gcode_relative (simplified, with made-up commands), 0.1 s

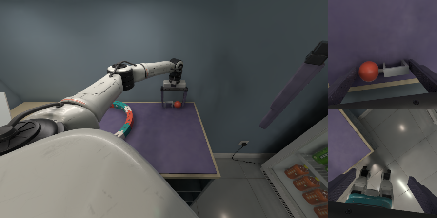R 371 -41 336, 0 0 -100, 0 -100 0, 128. L 583 440 35, 0 1 -100, -71 70 1, 128. Base. Head 46 40. Camera 129 61 488, 53 55 -64, 72 -70 0

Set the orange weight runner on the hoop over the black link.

T2 G91 G1 X0.0 Y0.1 Z-0.8 A0.0 B0.0 C0.0 S97.7
